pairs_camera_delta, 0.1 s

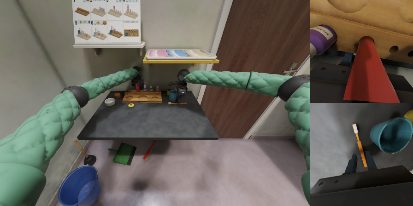R 197 -31 847, -1 75 66, 0 -66 75, 26. L -159 -117 1025, -1 74 67, -100 -1 0, 45. Base. Head 0 34. Camera 514, 0 -82 -58

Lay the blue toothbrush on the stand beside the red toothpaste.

R: position x=+0 y=+0 z=+0 rotation rx=+0.0 ry=+0.1 rz=-0.1 | L: position x=+0 y=+0 z=+0 rotation rx=-0.1 ry=+0.3 rz=-0.4 grip=-12 | base forward=+0 left=+0 turn_left=+0.0
